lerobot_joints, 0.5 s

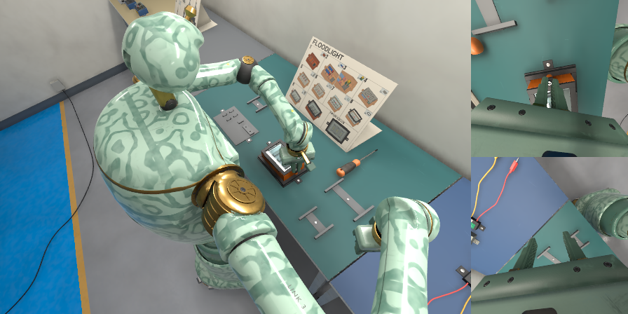R joints 60 99 -63 129 117 -95 3, 307 -429 190, 0 1 -100, -84 54 0, 52. L joints 85 -3 -105 91 104 -90 9, 361 -80 69, 0 0 -100, -91 40 0, 8. Torso joints 346. Base. Camera 36 -443 855, 17 57 -81, 84 -51 -18
{"right_j1.pos": 60.3, "right_j2.pos": 99.0, "right_j3.pos": -63.1, "right_j4.pos": 129.4, "right_j5.pos": 117.1, "right_j6.pos": -95.1, "right_j7.pos": 3.1, "right_grip.pos": 47, "left_j1.pos": 84.5, "left_j2.pos": -2.5, "left_j3.pos": -105.1, "left_j4.pos": 90.7, "left_j5.pos": 104.0, "left_j6.pos": -90.4, "left_j7.pos": 9.3, "left_grip.pos": 7, "t1.pos": 346.5, "forward.pos": 0.0, "left.pos": 0.0, "turn_left.pos": 0.0}

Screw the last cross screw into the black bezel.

{"right_j1.pos": 60.3, "right_j2.pos": 98.9, "right_j3.pos": -63.1, "right_j4.pos": 129.5, "right_j5.pos": 117.2, "right_j6.pos": -95.2, "right_j7.pos": 3.3, "right_grip.pos": 47, "left_j1.pos": 80.0, "left_j2.pos": -1.2, "left_j3.pos": -100.5, "left_j4.pos": 91.0, "left_j5.pos": 102.4, "left_j6.pos": -96.8, "left_j7.pos": -57.4, "left_grip.pos": 6, "t1.pos": 346.5, "forward.pos": 0.0, "left.pos": 0.1, "turn_left.pos": 0.0}
